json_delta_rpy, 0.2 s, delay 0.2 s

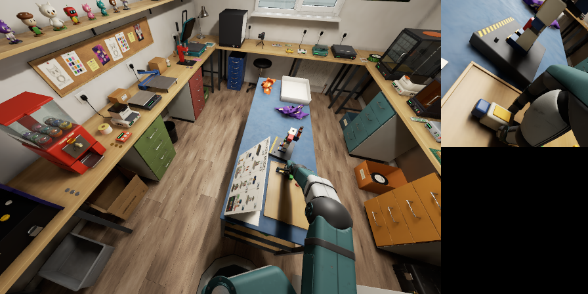R 465 610 836, -6 4 -100, 65 76 -1, 9, tips 15 30 124, 15 64 126, 7 44 72. Base. Head 77 52. Camera -43 247 1688, 14 60 -79, 98 -22 0

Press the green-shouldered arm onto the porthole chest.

{"arm": {"position": {"x": 2.2, "y": -1.3, "z": -0.7}, "rotation": {"roll": 4.7, "pitch": 3.7, "yaw": -7.4}, "grip": 0.05}}
